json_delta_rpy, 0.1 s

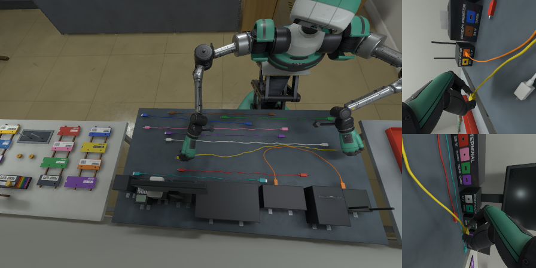R 647 -590 75, 18 -68 -71, 96 26 0, 4, tips 15 33 124, 16 59 126, 6 45 62, -10 43 55, -22 42 51. L 583 226 74, 9 69 -72, -99 12 -1, 4, tips 15 -33 125, 16 -59 126, 7 -45 63, -10 -43 56, -22 -42 51. Base. Camera 906 -398 939, -41 -11 -91, -7 99 -8

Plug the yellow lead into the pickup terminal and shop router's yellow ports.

{"right": {"position": {"x": 2.5, "y": 12.4, "z": 2.8}, "rotation": {"roll": 0.0, "pitch": -0.1, "yaw": 3.7}, "grip": 0.00}, "left": {"position": {"x": 5.7, "y": -0.8, "z": 4.0}, "rotation": {"roll": 0.0, "pitch": 0.0, "yaw": -4.0}, "grip": 0.00}}
